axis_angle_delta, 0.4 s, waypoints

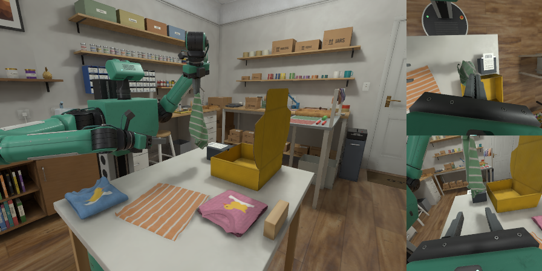R 496 -125 195, 2 98 -21, 100 -2 2, 50. L 508 100 381, -21 26 -94, 27 94 20, 2. Base. Camera 1094 -590 401, -60 76 -25, 78 62 0

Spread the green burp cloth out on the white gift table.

right position: -0.1 -0.3 0.1; rotation: -0.35 0.17 0.92 0.4
left position: -0.2 0.5 -0.3; rotation: 0.24 0.35 -0.91 16.4; gripper: 0.0
base: 0.0 0.0 0.0
